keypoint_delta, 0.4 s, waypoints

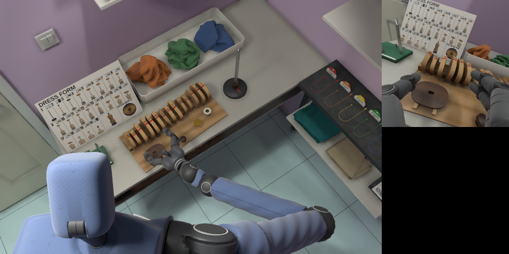R -236 1567 713, -60 40 70, 68 -21 70, 113, tips 0 -69 177, 15 67 179, -15 68 178. Base. Camera 1668, -5 89 45, 100 5 0

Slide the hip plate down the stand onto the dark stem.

R470526482503481524520509498t500500500i500500500m500500500 B500500500
